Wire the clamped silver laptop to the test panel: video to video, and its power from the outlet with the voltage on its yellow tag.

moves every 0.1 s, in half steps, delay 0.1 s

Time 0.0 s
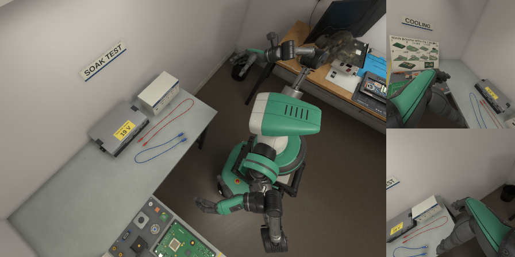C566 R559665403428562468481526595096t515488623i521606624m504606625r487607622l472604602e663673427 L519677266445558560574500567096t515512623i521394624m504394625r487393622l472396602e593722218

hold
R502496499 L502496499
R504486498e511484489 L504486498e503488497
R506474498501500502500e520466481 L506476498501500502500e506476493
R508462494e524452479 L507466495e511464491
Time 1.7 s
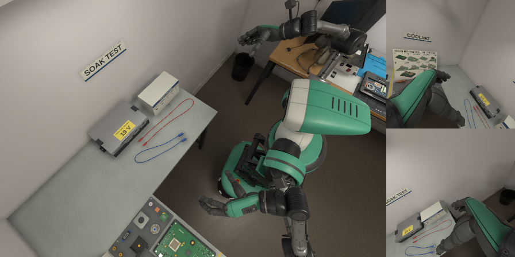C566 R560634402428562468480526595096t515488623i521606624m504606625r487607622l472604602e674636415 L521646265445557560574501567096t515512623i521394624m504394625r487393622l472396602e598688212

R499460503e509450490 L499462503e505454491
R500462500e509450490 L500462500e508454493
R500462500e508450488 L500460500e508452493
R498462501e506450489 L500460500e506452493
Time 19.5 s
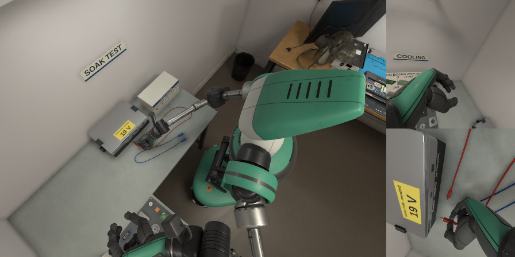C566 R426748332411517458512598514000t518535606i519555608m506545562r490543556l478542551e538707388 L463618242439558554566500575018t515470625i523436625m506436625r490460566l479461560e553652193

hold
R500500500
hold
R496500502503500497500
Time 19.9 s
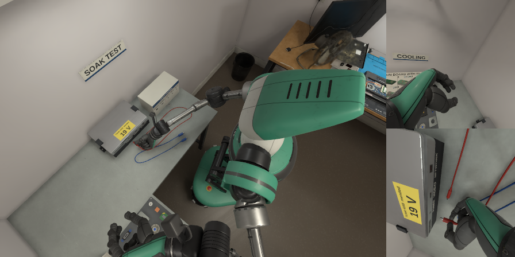C566 R426748332410516459512598513000t517535606i519555608m506545562r490543556l478542551e539708388 L463618242439558554566500575018t515470625i523436625m506436625r490460566l479461560e553652193

R491502509507498490500
R482504514511496486500
R478506519515494480500
R478504519514494483500
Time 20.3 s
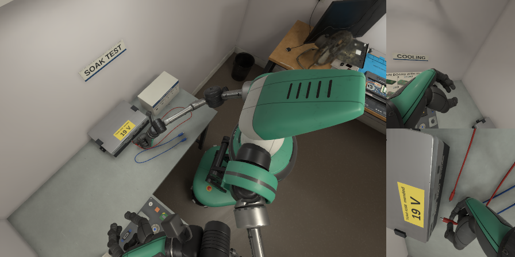C566 R424749335413526458519596519000t517535606i519555608m506545562r490543556l478542551e536705387 L463618242439558554566500575018t515470625i523436625m506436625r490460566l479461560e553652193

R481500515t501506497e478470486
R486498513503500497500e484478494
R490498511e490484498
R494500505t501505498e493492499
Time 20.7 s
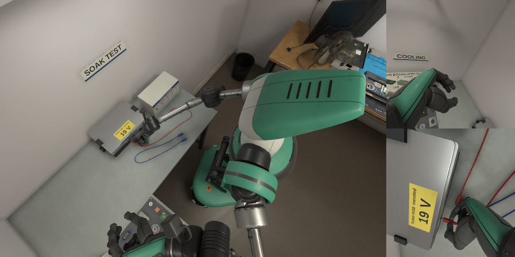C566 R420750337416533458525594524000t517535606i519555608m506545562r490543556l478542551e531698383 L463618242439558554566500575018t515470625i523436625m506436625r490460566l479461560e553652192

Re497494499
Rt501506497
Rt501508497i501492496
Rt501509496i502491495
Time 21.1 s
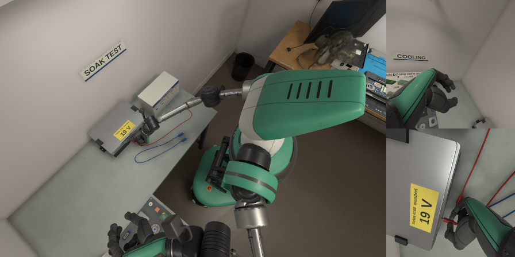C566 R420750338416534458525594524000t517535606i519555608m506545562r490543556l478542551e530697383 L463618241439558554566500575018t515470625i523436625m506436625r490460566l479461560e553652192

R497500503t502516491i503485490m500499502r500500501l501499501
R494500505501502502500t504524484i505478483
R488500508501504502500t505527480i506475479m500500501e492488497
R486500513r500501499e489482496
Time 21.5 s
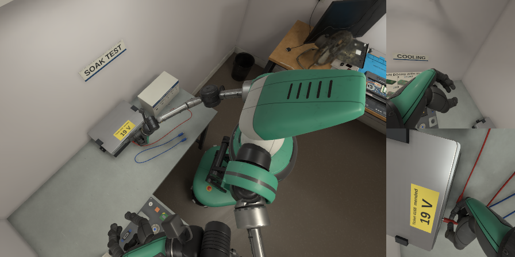C566 R419750338415533459525594524000t516536606i519556608m506544564r490542557l479541552e530697383 L463618241439558554566500575018t515470625i523436625m506436625r490460566l479461560e553652192

R484500518502502499500m500500499l500501499e490484493
R484500518m500500499e493486494
R487500515500502500500i507474478e494490496
hold
